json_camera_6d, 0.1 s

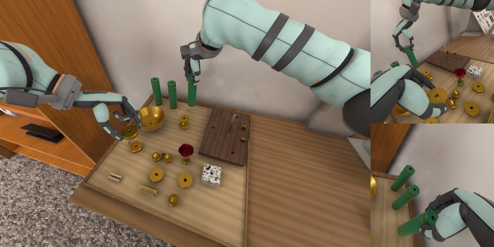R 23 -139 435, 0 68 74, -36 -69 63, 22, tips 13 22 104, 20 56 105, 6 56 105. L -129 15 314, 37 84 41, -68 54 -49, 20, tips 13 -17 104, 12 -62 105, 6 -38 55. Base. Head 0 21. Camera 371, 0 -68 -74
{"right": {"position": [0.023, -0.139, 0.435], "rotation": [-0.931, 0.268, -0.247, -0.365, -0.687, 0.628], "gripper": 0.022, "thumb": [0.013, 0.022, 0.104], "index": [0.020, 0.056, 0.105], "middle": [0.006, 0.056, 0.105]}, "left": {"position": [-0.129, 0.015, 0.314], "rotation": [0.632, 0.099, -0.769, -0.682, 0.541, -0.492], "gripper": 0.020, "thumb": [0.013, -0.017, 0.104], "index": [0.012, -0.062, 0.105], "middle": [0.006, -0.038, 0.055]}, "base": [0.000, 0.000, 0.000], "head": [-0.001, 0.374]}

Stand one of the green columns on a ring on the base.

{"right": {"position": [0.051, -0.150, 0.395], "rotation": [-0.921, 0.286, -0.263, -0.389, -0.680, 0.622], "gripper": 0.007, "thumb": [0.014, 0.036, 0.100], "index": [0.019, 0.046, 0.103], "middle": [0.005, 0.047, 0.102]}, "left": {"position": [-0.129, 0.015, 0.313], "rotation": [0.633, 0.099, -0.768, -0.682, 0.541, -0.492], "gripper": 0.005, "thumb": [0.014, -0.024, 0.103], "index": [0.013, -0.055, 0.104], "middle": [0.006, -0.038, 0.055]}, "base": [0.000, 0.000, 0.000], "head": [-0.001, 0.375]}
